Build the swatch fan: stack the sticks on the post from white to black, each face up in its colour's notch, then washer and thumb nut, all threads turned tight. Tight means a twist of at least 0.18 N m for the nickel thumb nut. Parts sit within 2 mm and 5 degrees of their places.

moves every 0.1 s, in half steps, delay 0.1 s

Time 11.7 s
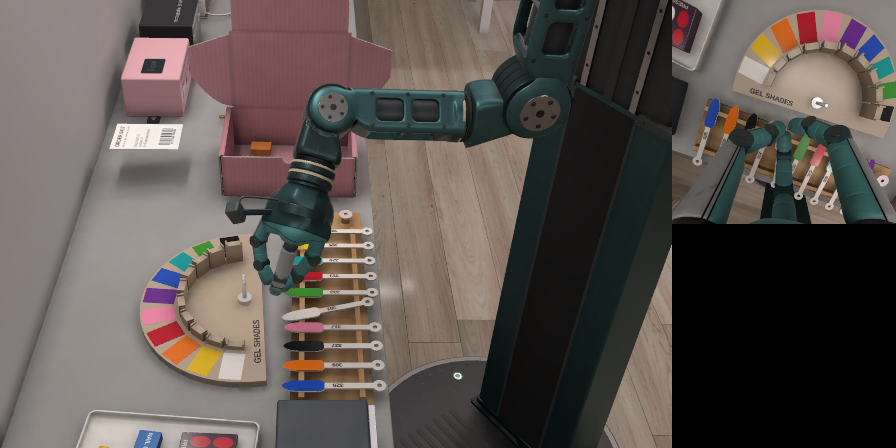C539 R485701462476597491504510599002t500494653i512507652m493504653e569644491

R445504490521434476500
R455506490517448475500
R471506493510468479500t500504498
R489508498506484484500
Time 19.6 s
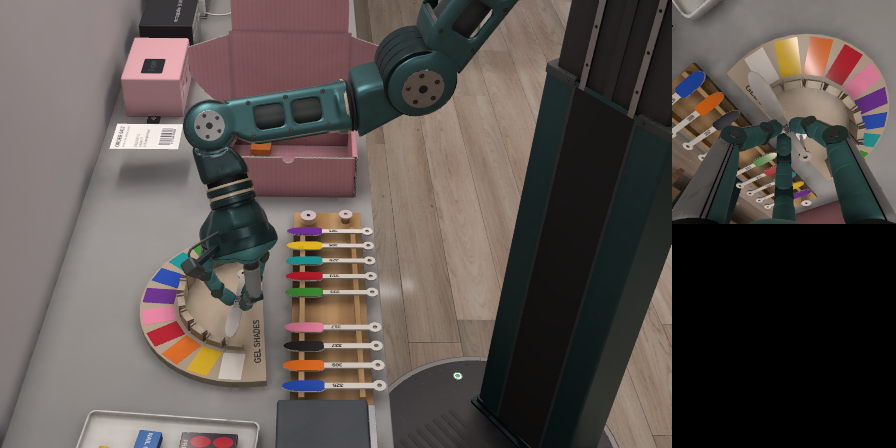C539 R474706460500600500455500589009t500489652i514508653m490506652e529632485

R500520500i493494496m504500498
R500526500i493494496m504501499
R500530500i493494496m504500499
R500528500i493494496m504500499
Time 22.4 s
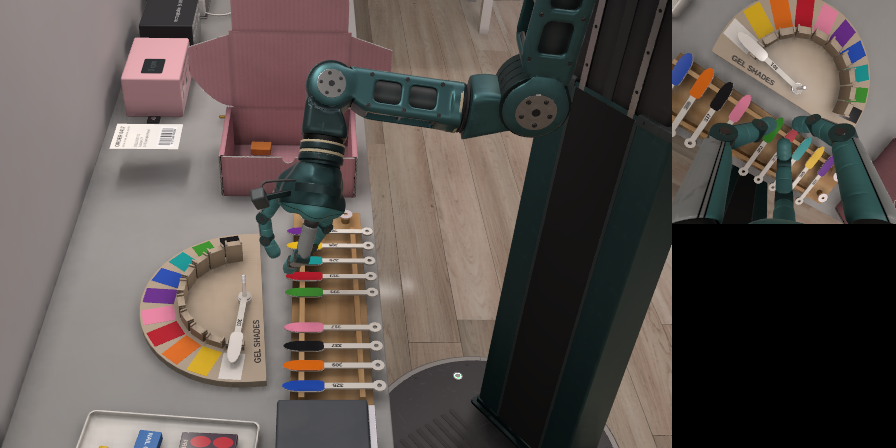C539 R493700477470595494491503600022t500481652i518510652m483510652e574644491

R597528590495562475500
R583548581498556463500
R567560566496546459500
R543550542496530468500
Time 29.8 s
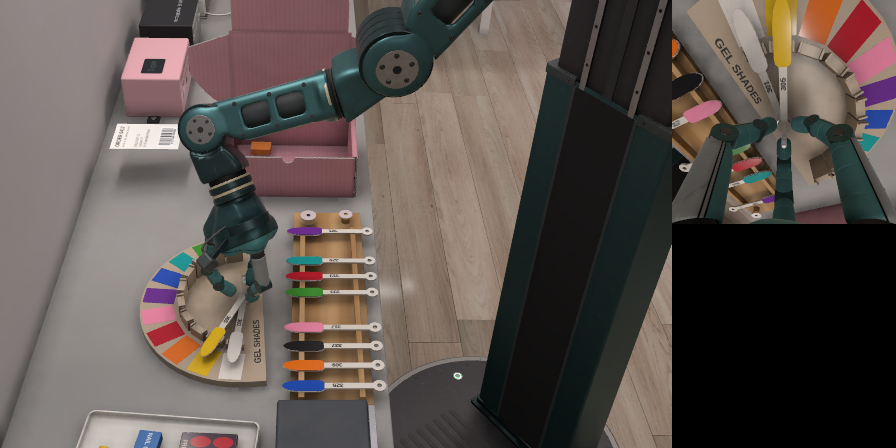C539 R474713473500600500441500580021t500481652i517510653m484509652e523628489

R516436490497510513500
R529444485494518519500
R537450479493522520500
R556462464485536524500
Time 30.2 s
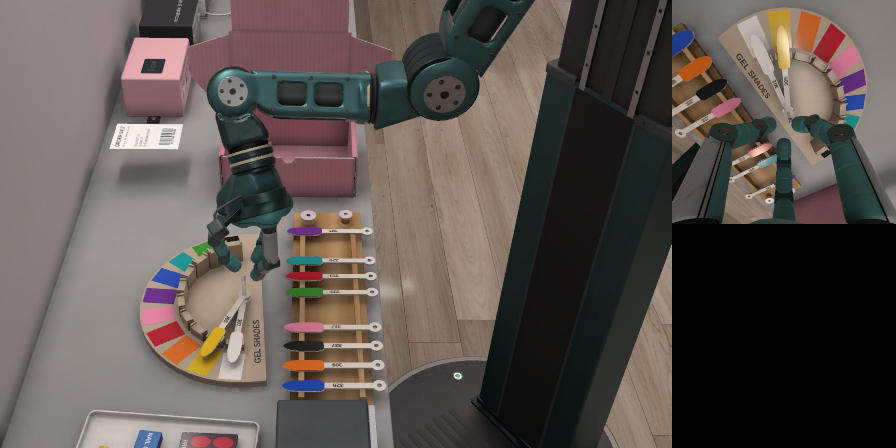C539 R477699471488599497448496586022t500481652i517510653m483510652e538637490

R581476446473554527500
R601488436469564518500
R606500430466568502500
R604526429473570485500
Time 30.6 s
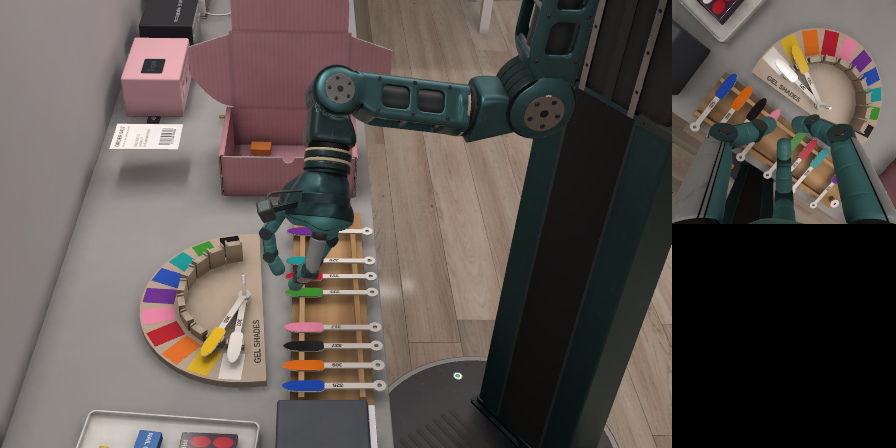C539 R495695459472595488486508599022t500481652i517510653m483510652e570644491

R600552431484570467500
R586570437499564459500
R570576447511554460500
R544558462514536472500
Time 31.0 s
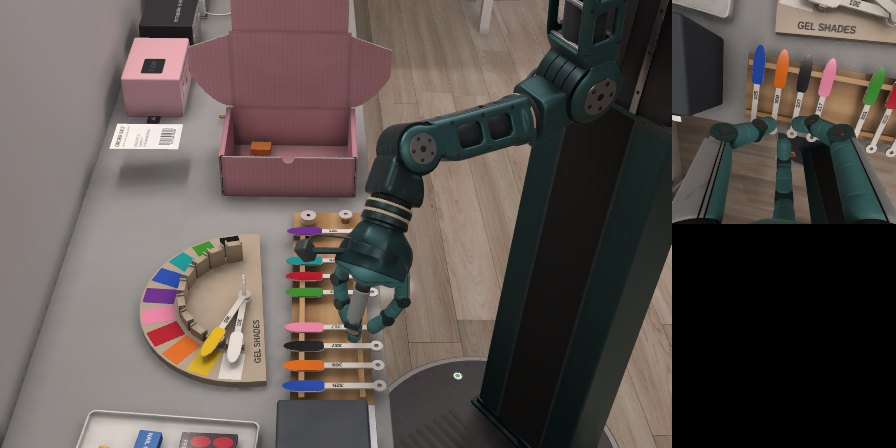C539 R516707445490599493538510592022t500481652i517510653m483510652e586642498

R521532479510518485500
R508514494
hold
R502498501498500499500
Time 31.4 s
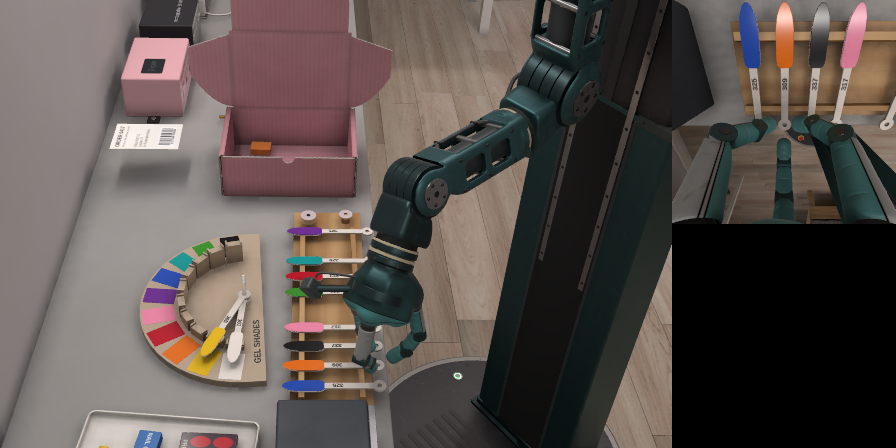C539 R520713441499600500550500587022t500481652i517510653m483510652e580643497

hold
R500500500
R500506500
R502514501
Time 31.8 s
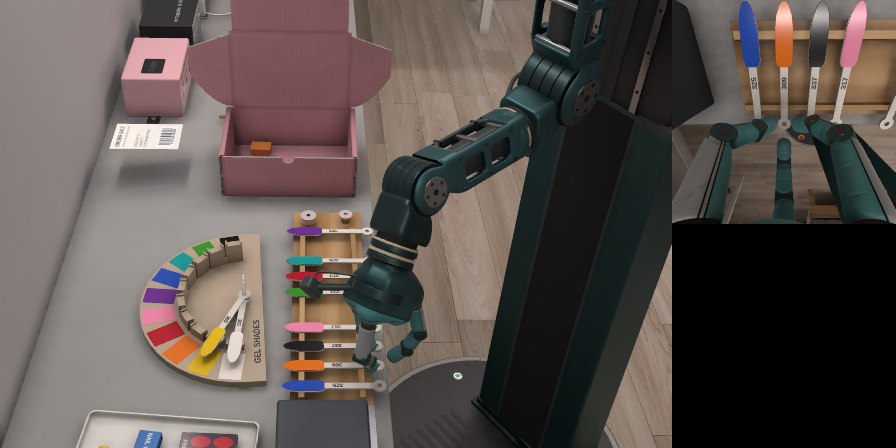C539 R520713441500600500550500587022t500481652i517510653m483510652e580643497

R502518501
R502518501
R500514500
R500512500
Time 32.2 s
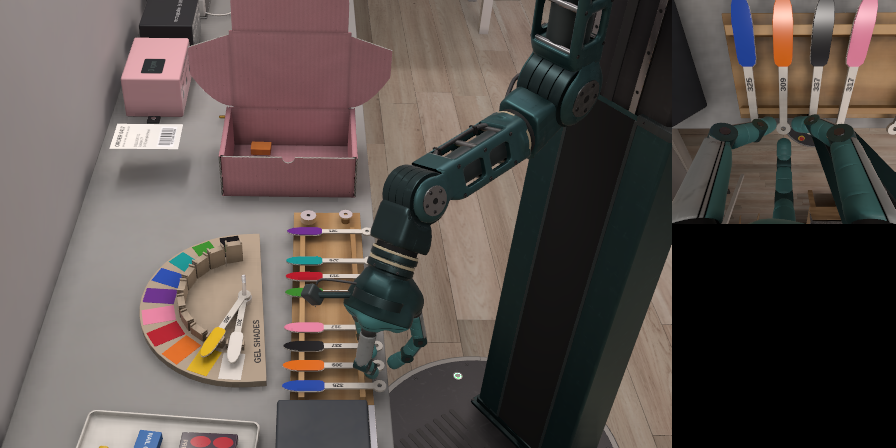C539 R521717441500600500550500587022t500481652i517510653m483510652e580643497

hold
hold
hold
R500500500t500503500i496498499m503498500
Rt500504500i495497499m504498500
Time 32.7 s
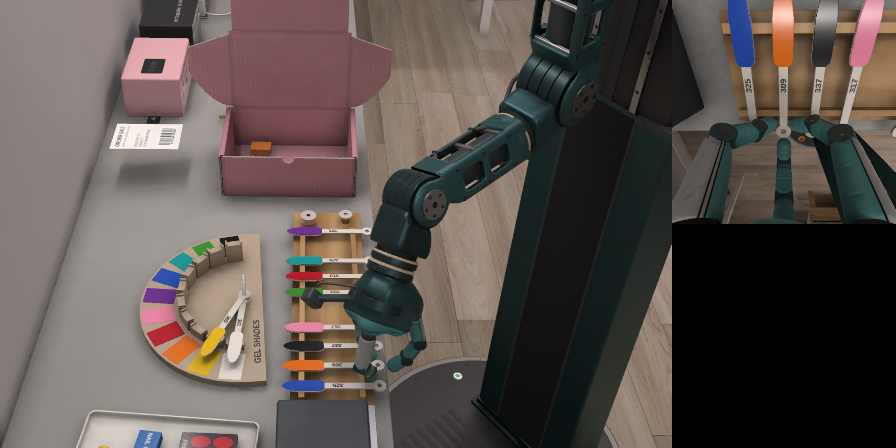C539 R521718441500600500550500587022t500481652i517510653m483510652e579643497

Rt500504500
Rt500504500i496498500m504498500
Rt500499500i499500500m501500500
Rt500503499i496498498m504498498
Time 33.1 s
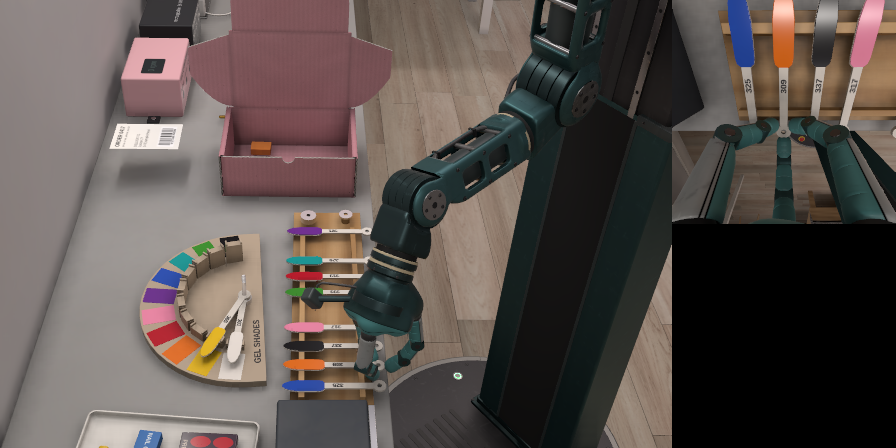C539 R521718441500600500550500587015t500484653i513508653m486508653e579643497

R500498500t500503498
R500494500t500505498i496497498m504498498
R497484503497498503500
R489464509492494509500t500504499
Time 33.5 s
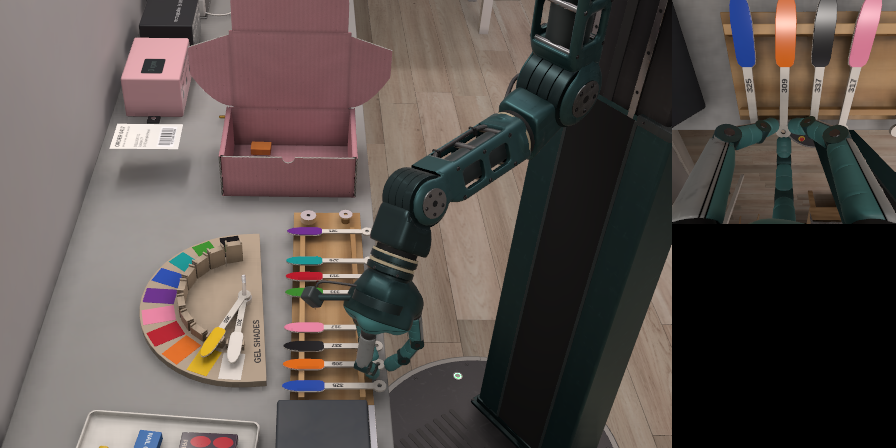C539 R521717441499600500549501587014t500484652i513507652m487508652e579643497

R476442519487486518500t500503499
R457426534485474527500
R437422548488466532500
R423434555497460534500
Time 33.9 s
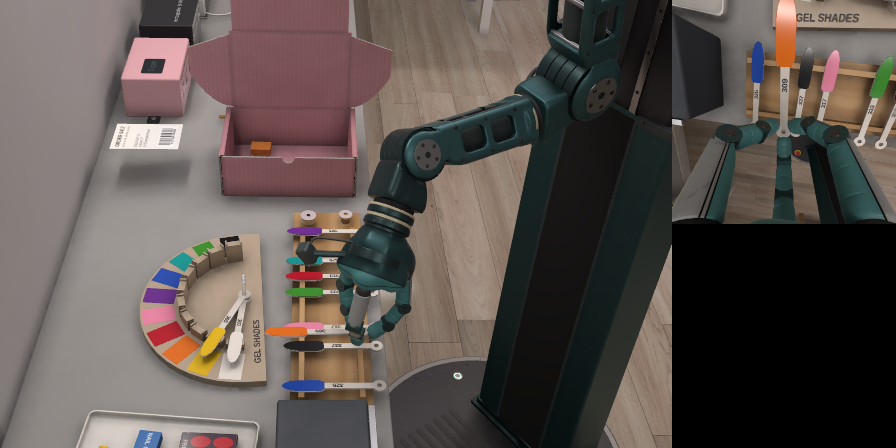C539 R513703447485598489535516592014t500484653i513507652m487508652e586642499

R413452557506456532500
R409472559516456522500
R409492559523458507500
R409510559528456490500
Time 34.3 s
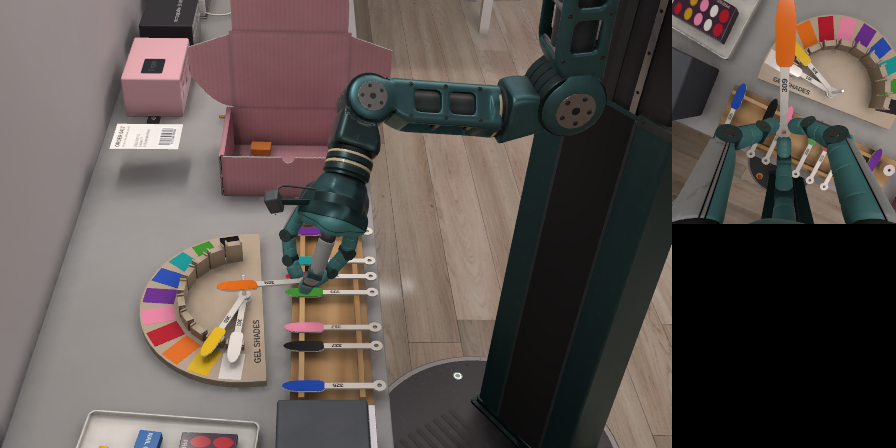C539 R494694459470595487501514599014t500484653i513507652m487508652e580643492

R412522556527458478500
R425532546522464472500
R443538535515472471500
R465530522508482475500
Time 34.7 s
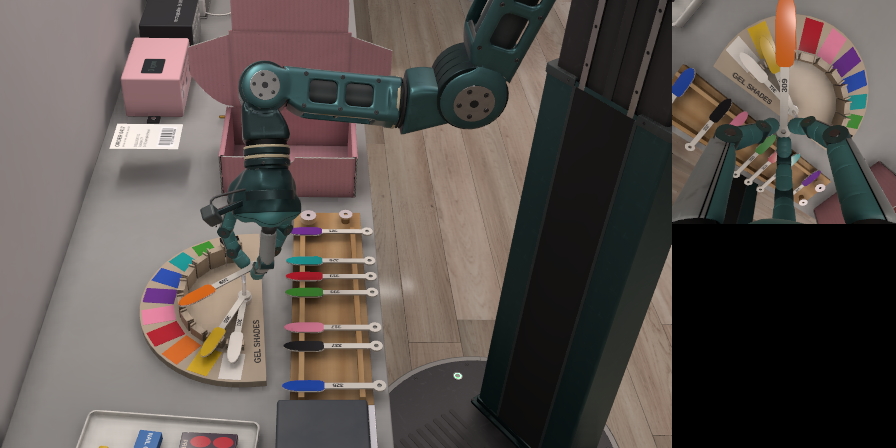C539 R477700471489599497472500596014t500484653i513507652m487508652e548640490

R485518511506490481500
R496510505
R500508500
R503508500
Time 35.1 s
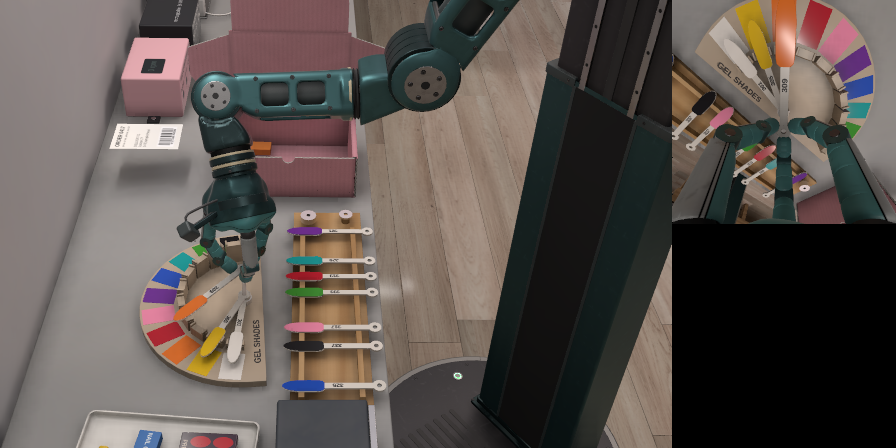C539 R474704473500600500466500594014t500484653i513507652m487508652e532634491

R501506498
R500504500
R500502500
hold
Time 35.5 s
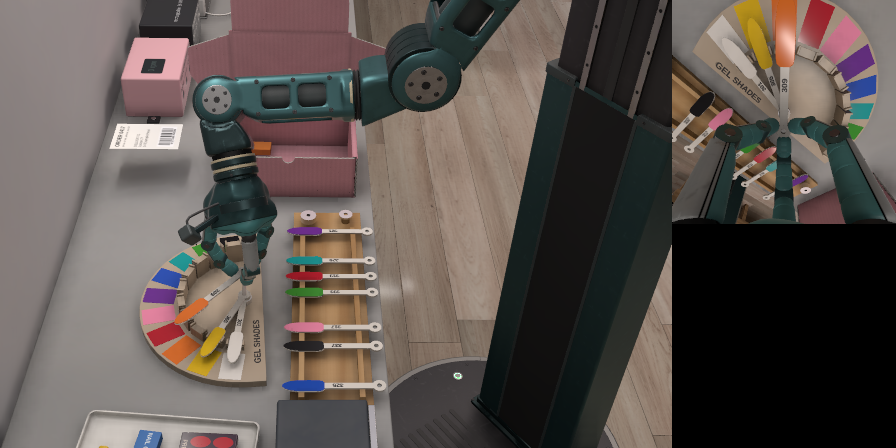C539 R474705473500600500466500594014t500484653i513507652m487508652e532634490

hold
R500502500500498500500
R500506500
R500506500500498500500
R500506500
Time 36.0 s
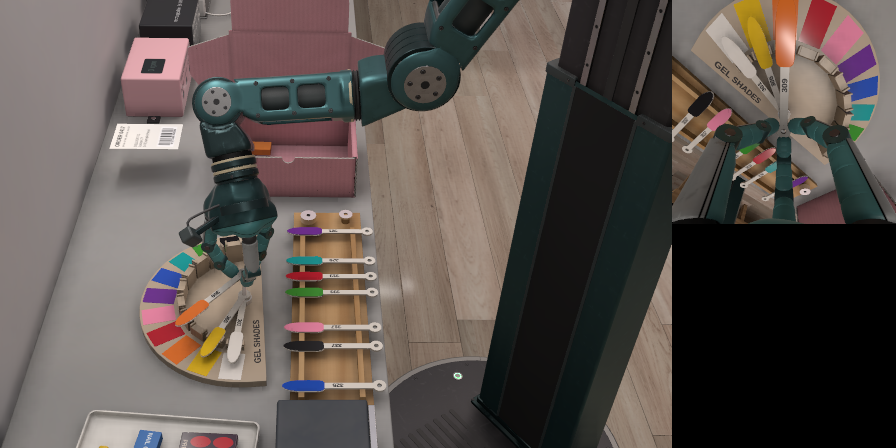C539 R474706473500600500465500594014t500484653i513507652m487508652e532634490

R500508500
R500510500t500504498i496496498
R499514502
R500520500
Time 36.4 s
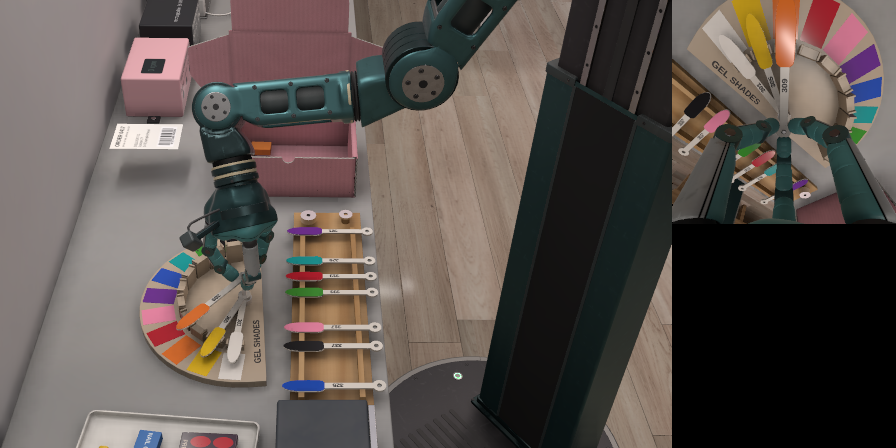C539 R474708473500600500464500593013t500484652i513507652m487508652e532633490

R500522500
R500524500
R500522500
R500516500
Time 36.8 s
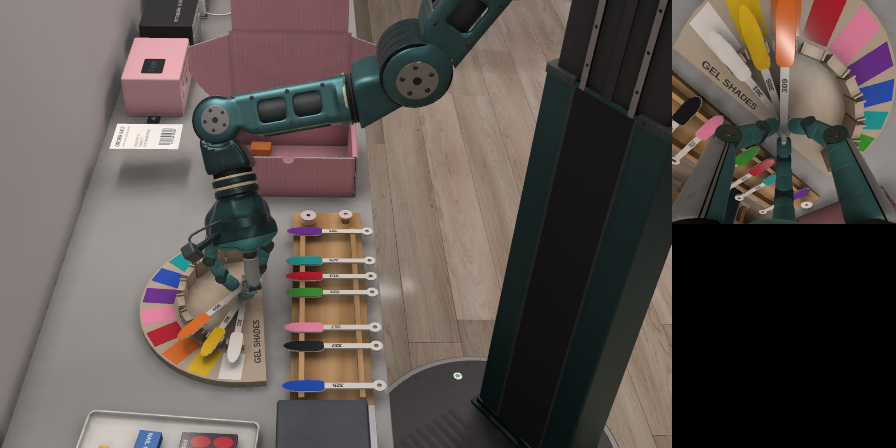C539 R474713473500600500464500593013t500485652i513507652m487508652e530632490

hold
hold
R500500500
hold
Rt500503499i497497498m502499499
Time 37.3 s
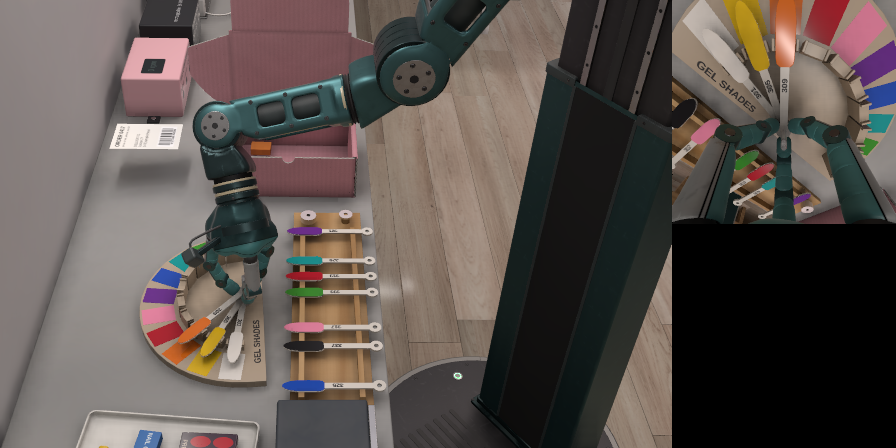C539 R474715473500600500464500593013t500485652i513507652m487508652e529632490

R500500500t500501500i499499500m501500500
R500502500t500499500i501500500m499500500
R500504500t500499500i501501500m499501500
Rt500498500i502501500m498501500
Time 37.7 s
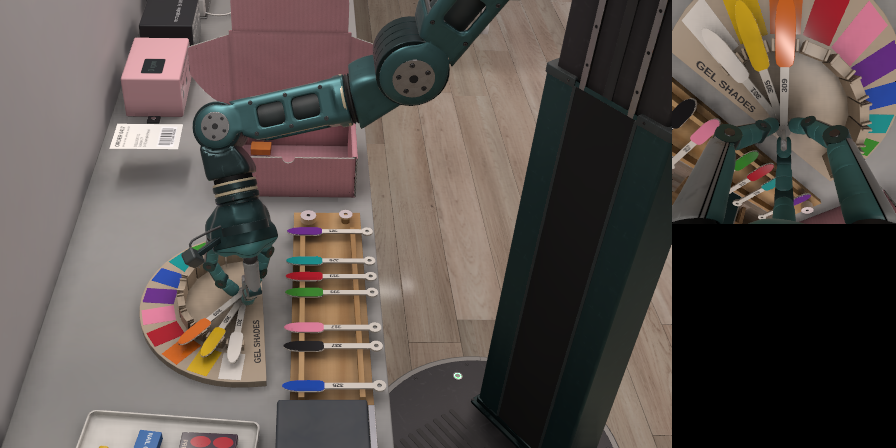C539 R474715473500600500464500593015t500484653i514508653m486508653e529632490

Rt500497500i502501500m498501500
R500500500t500497500i502501500m498501500
R500496500t500497500
R500490500
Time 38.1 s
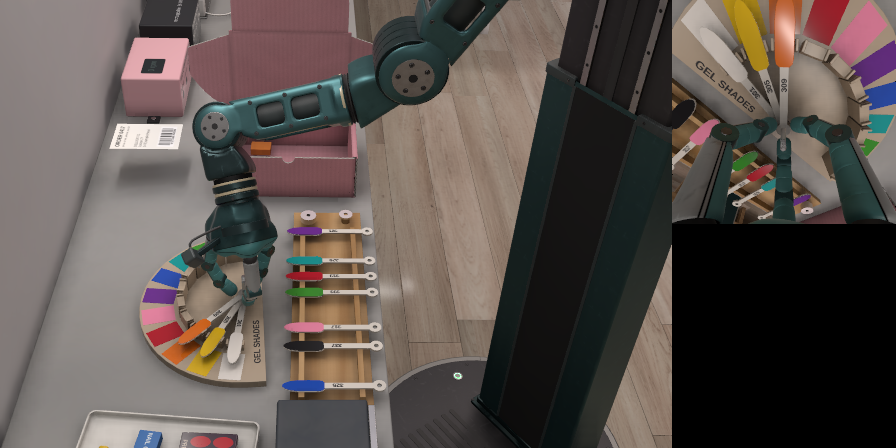C539 R474715473500600500465500593020t500481652i516509653m484509652e528631491

R500472500i501501500
R503452500
R509438502498506509500
R514432505496512517500
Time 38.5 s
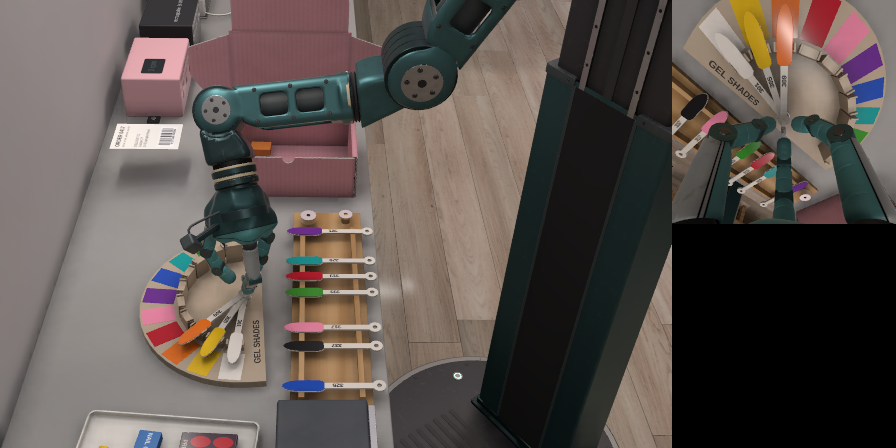C539 R474707473499600500465500594022t500480652i517510653m484509652e531633491

R523428507494520522500m499500500
R538426512492532525500
R551424515488542526500
R559424517486550522500
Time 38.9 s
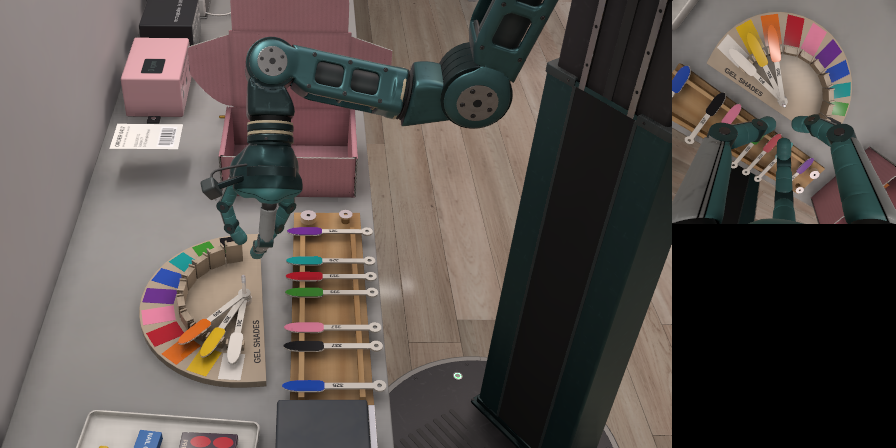C539 R480691475481598497484500599023t500480652i517510653m483510653e550641492

R567430521483560514500
R568446522482564508500
R568468522482562505500
R555484519483550504500
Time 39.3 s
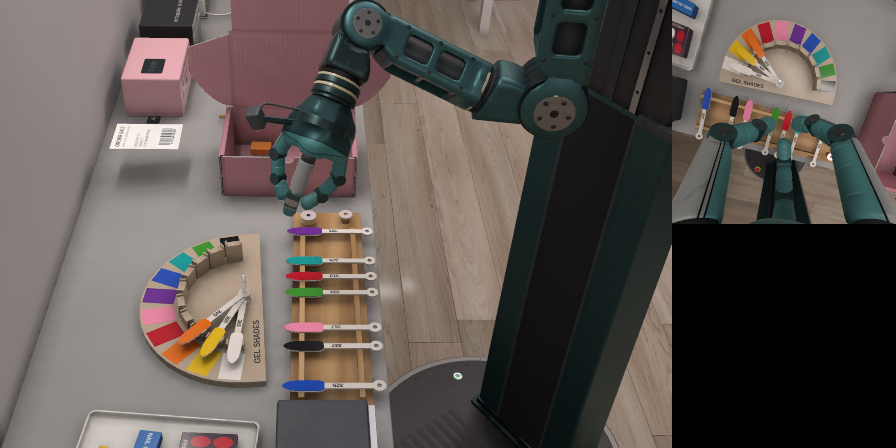C539 R494677480469595496527513596023t500480652i517510653m483510653e576644491

R535494512489532504500
R516500506495516503500
R505502504499506502500
hold
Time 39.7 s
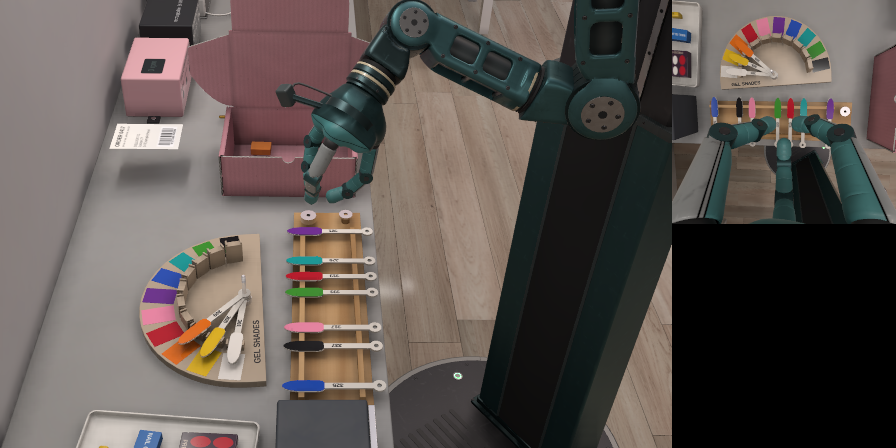C539 R501676482466594495546521587023t500480652i517510653m483510653e590642487

hold
hold
R501496498
R501482498e500482500
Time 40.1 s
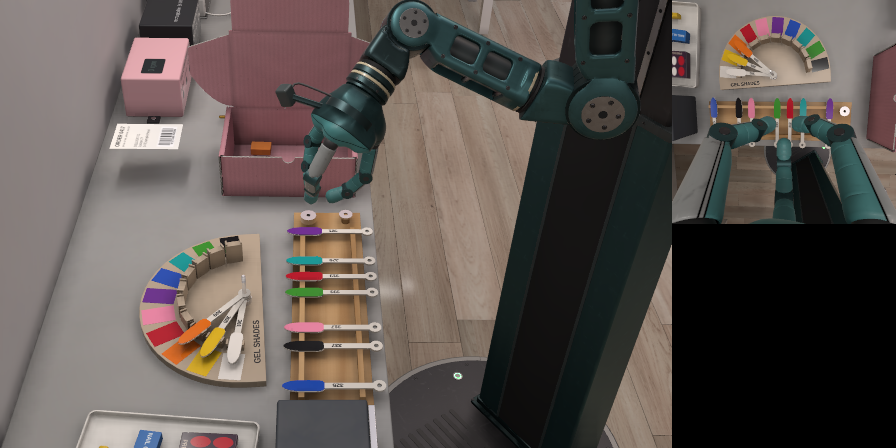C539 R500676482466594496546520587023t500480652i517510653m483510653e591642487

R500470500e500466500
R499468502e500462500
R500478500e500474500
hold
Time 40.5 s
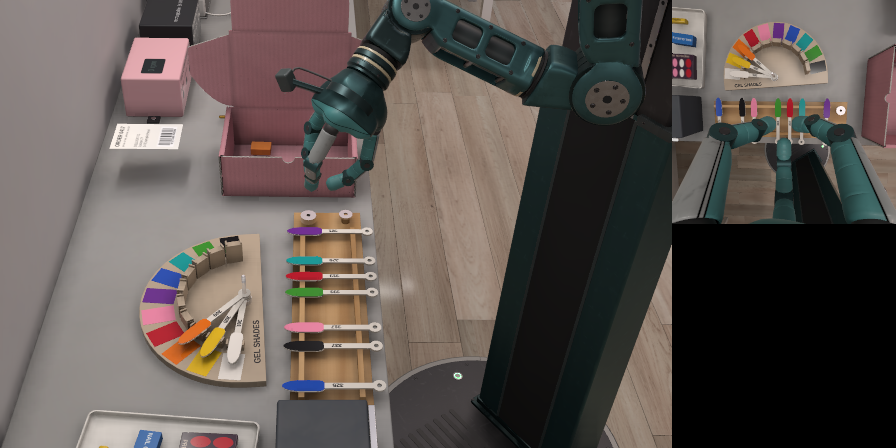C539 R500670482466594496546520587023t500480652i517510653m483510653e591636487

hold
hold
hold
R494508500500500497500
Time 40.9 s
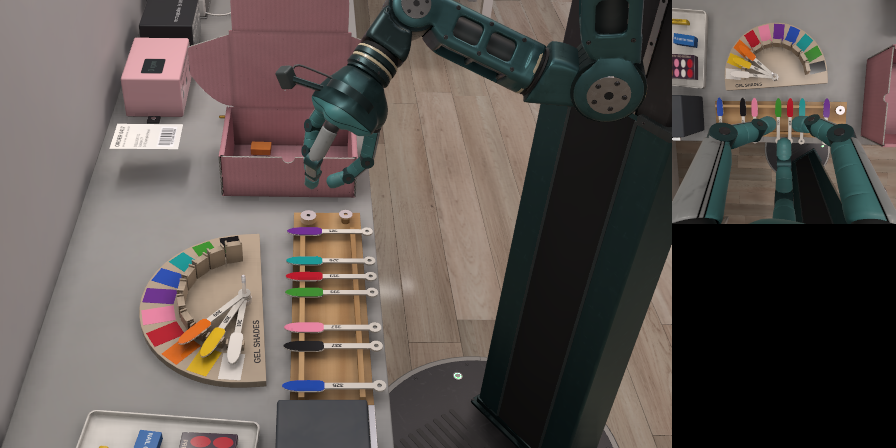C539 R501670482466594496546520587023t500480652i517510653m483510653e591635487

R489520501501502496500
R480548499501502490500
R473572498500500484500
R483586498501500480500
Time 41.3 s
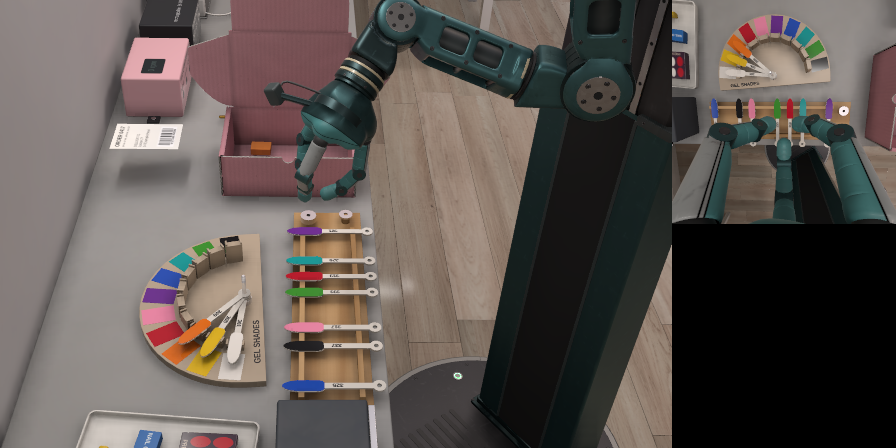C539 R498677482472596496547517586023t500480652i517510653m483510653e588635488

R504590501503500479500
R536592505503500479500
R564592508504500480500
R587586510503500481500
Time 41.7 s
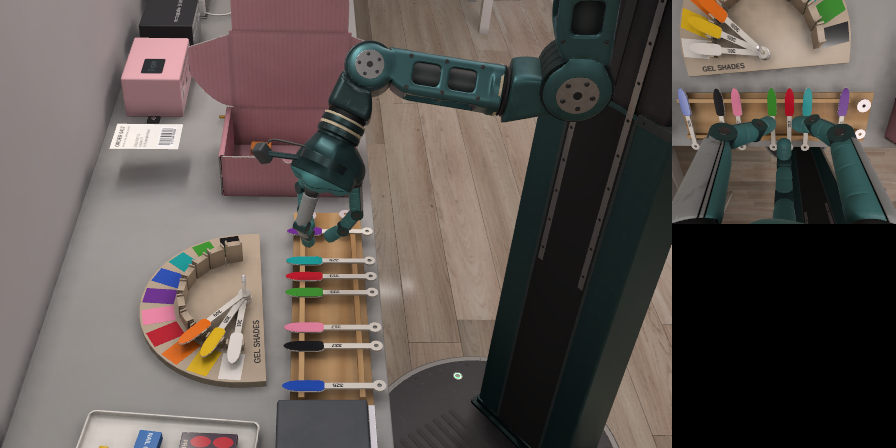C539 R501698483488599498549508587023t500480652i517510653m483510653e582636490

R596576509502500483500
R573554508502500486500
R540530506
R516512503
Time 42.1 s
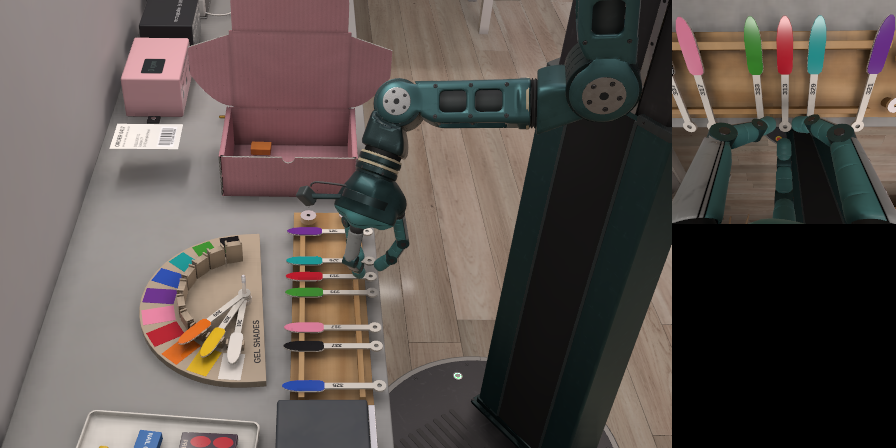C539 R519712485499600500550501587023t500480652i517510653m483510653e589635488

hold
hold
hold
hold
R500506500
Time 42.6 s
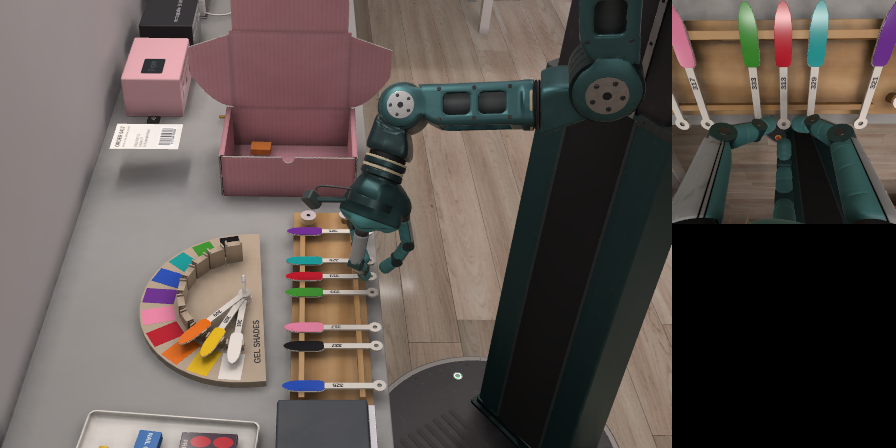C539 R520713485499600500550500587023t500480652i517510653m483510653e591635487

R500516500501498498500
R500520500
R500518500
R500512500
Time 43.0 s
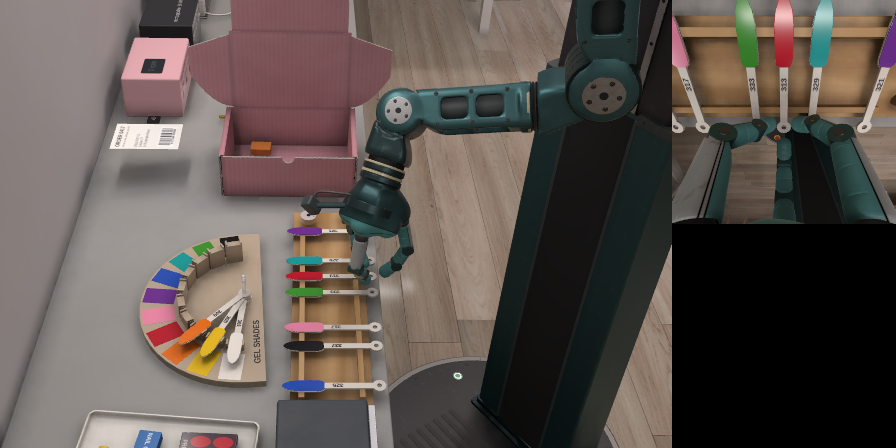C539 R520716485500600500549500587023t500480652i517510653m483510653e589635487

R500508500
hold
R500502500
hold
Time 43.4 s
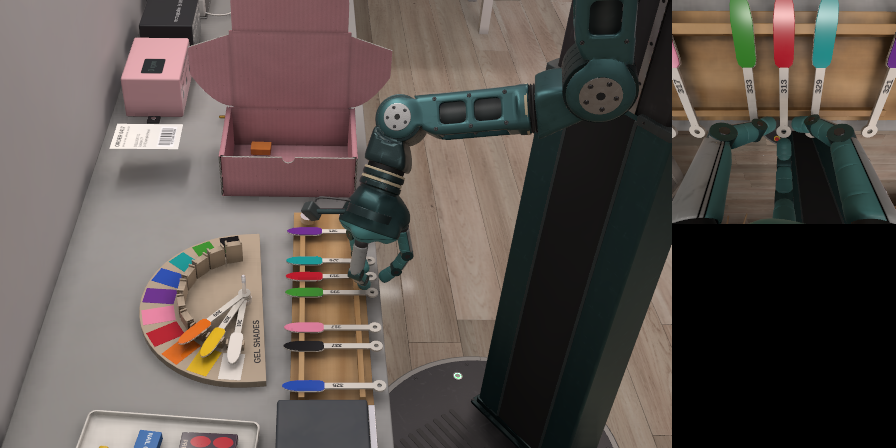C539 R520718485500600500549500587023t500480652i517510653m483510653e589635488

hold
Rt500502500i497498500m503499500
Rt500504500i495497500m504497500
hold
Rt500504501i495497500m505497500
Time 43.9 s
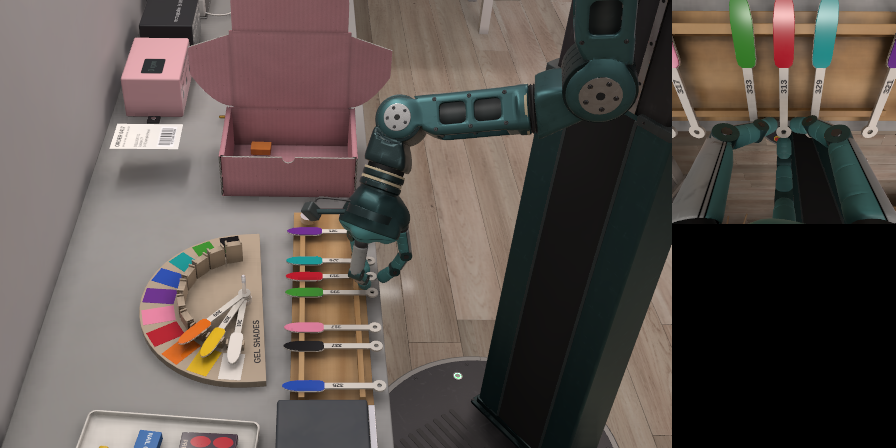C539 R520718485500600500549500587017t500483652i514508653m485508653e589635488

Rt500502500i499499499m502499499
Rt500503498i495497497m505497497
R500498500
R500492500m504498498
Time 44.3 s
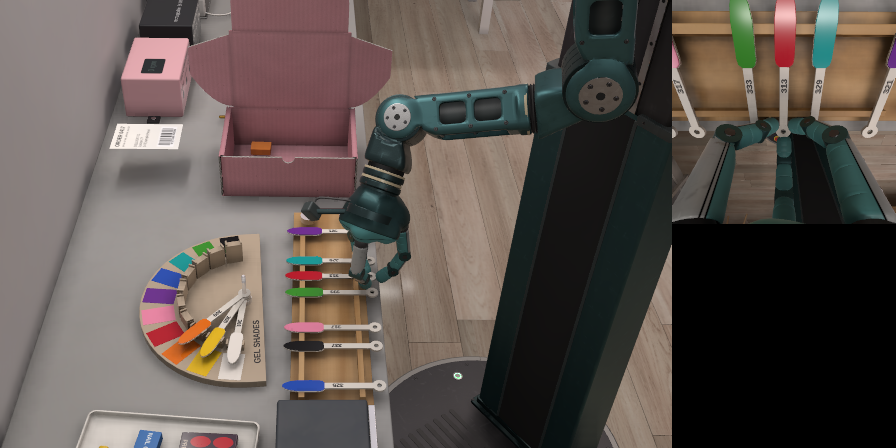C539 R520718485500600500549500587014t500484652i513507653m487507652e589635488

R498482499499500502500
R487458497498496509500
R473434492497490519500
R447418485499480526500
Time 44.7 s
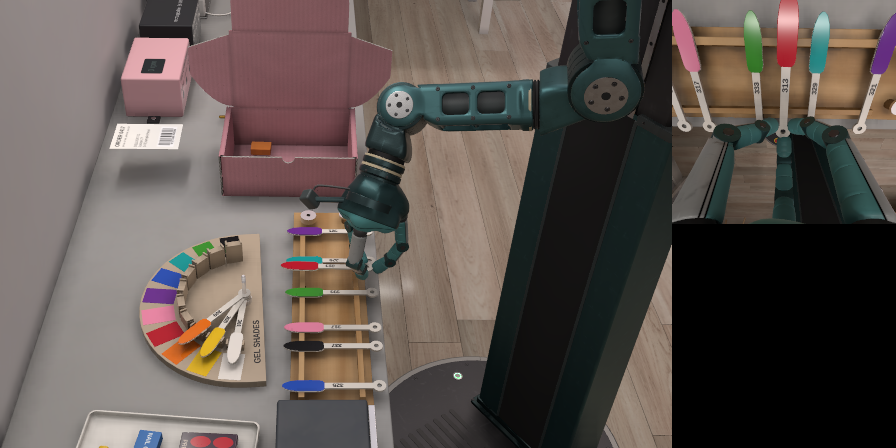C539 R518711484495600499547503588013t500483652i512507653m487507652e590635487

R419418480499472528500
R402438475500468521500
R396464476504466511500
R393488473507466498500
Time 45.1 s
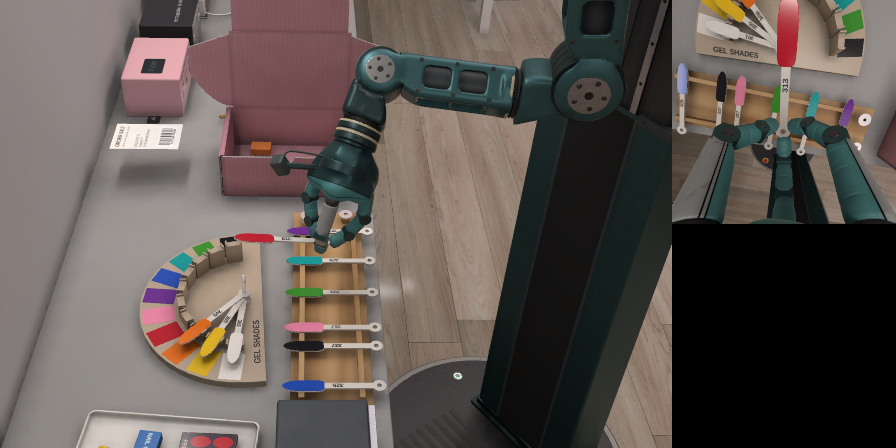C539 R500696480478598496526509596013t500483652i512507653m487507652e585636489

R395508475508466485500
R409524476507470477500
R426536481505476476500
R450536488504484480500
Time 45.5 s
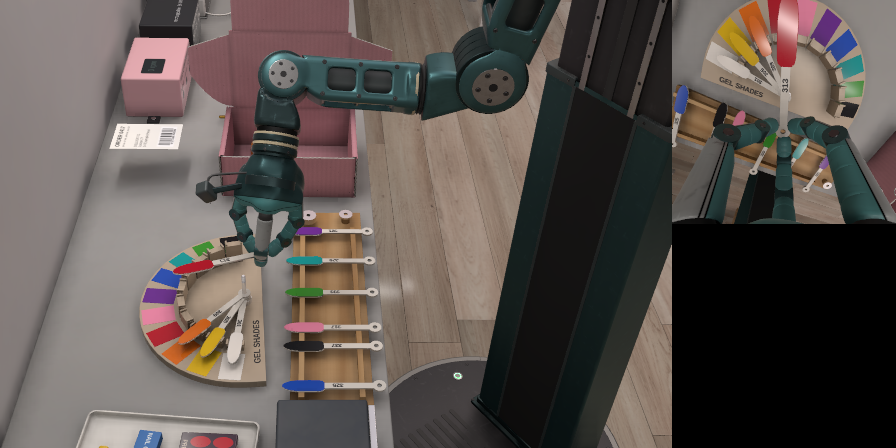C539 R479699474491600498503502600013t500483652i512507653m487507652e554635492

R474526493503492487500
R491516498502496491500
R500510500
R503508500i496496498m502498499
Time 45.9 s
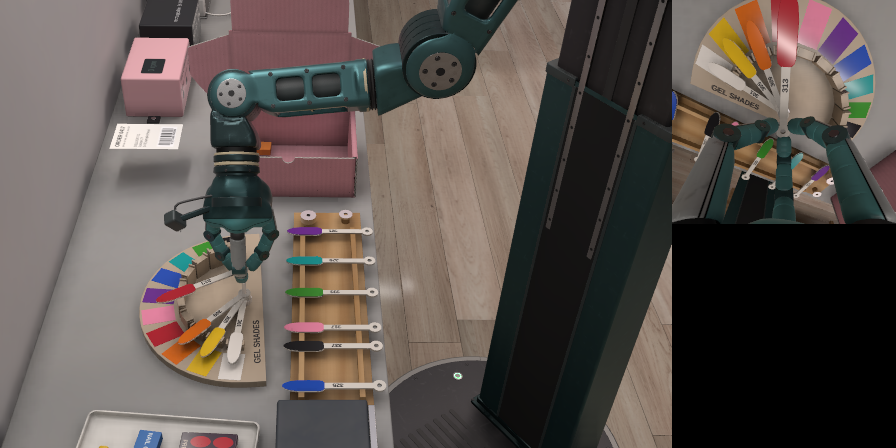C539 R473704473501600500497500600013t500483652i512507653m487507652e537629491

R501506498i497496498m502498499
R500504500i497497498m502498499
Ri497497498m503497498
Ri497497498m503497498
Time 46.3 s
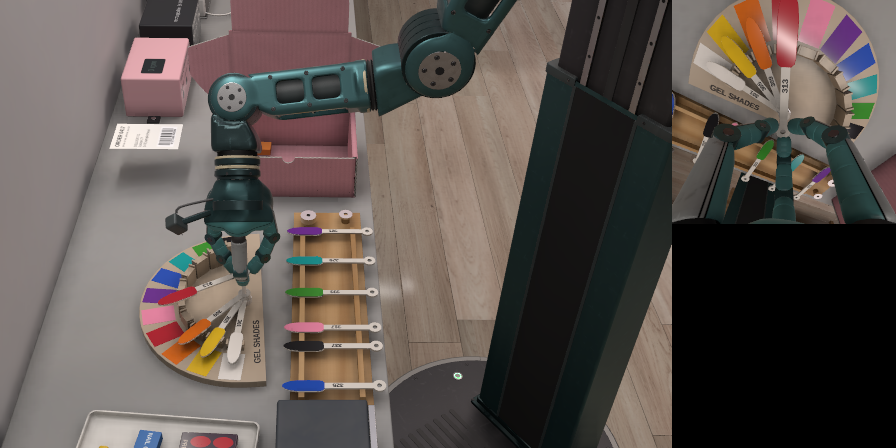C539 R474705473500600500497500600014t500483652i512507652m487507652e536629491

Ri497497499m503497499
R500500500i497496499m502497499
R500502500500496500500i497496498m502497499
R499504502500492500500t500503499i497496498m503497499
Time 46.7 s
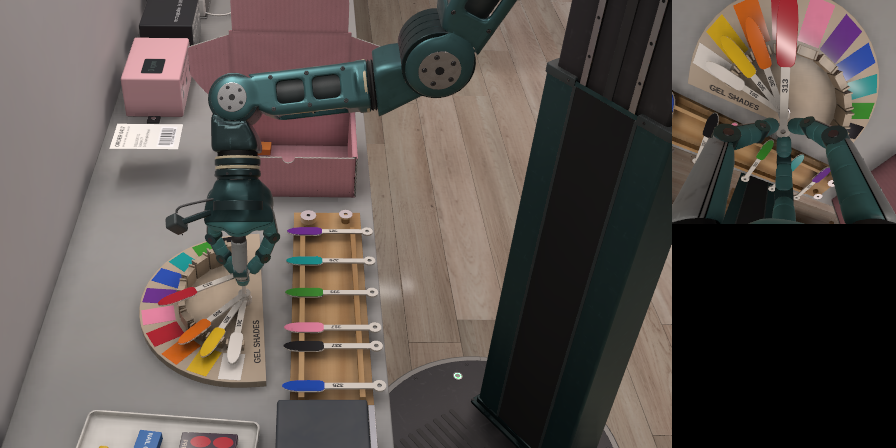C539 R474705473500600500497500600014t500484652i512507653m487507652e536629491

R499506502500494500500i497496498m503497499
R499508502i497497498m503497498
R502510501i497497498m503497498
R500510500i497496498m502497498
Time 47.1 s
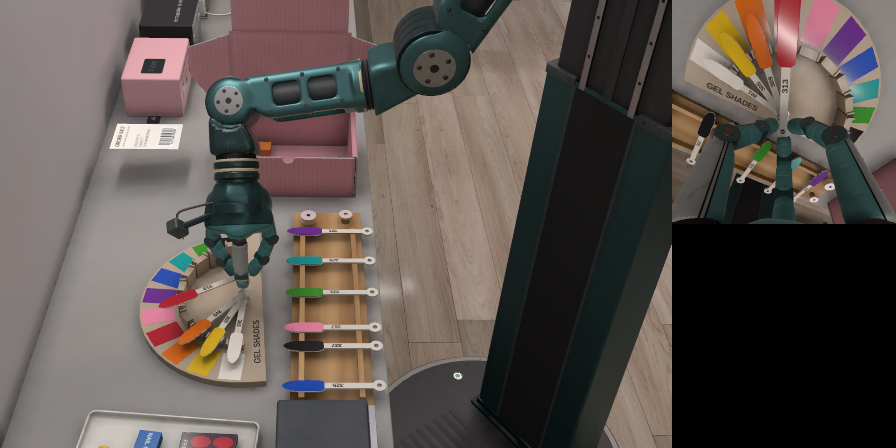C539 R473707473500600500493500600013t500483652i512507653m487507653e535628491

R500516500i497496498m502497498
R500524500t500504498i497496498m502497498
R500528500i497496498m502497498
R500524500i497496498m502497499
